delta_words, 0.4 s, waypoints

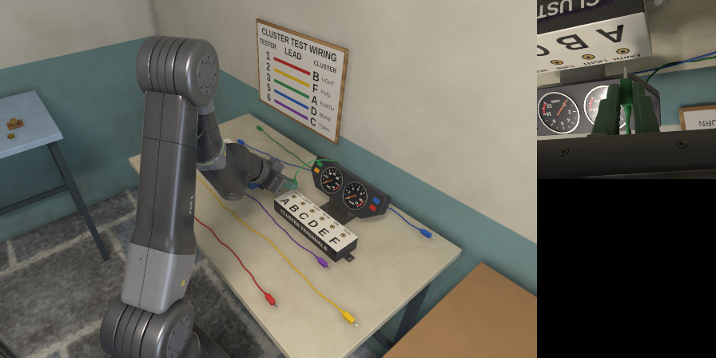R 52 664 811, 68 64 36, -46 0 89, 12. Base. Camera 761, -1 62 78, 100 2 0

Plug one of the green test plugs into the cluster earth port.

R left 2 down 4 near 1 close 2 B500500500
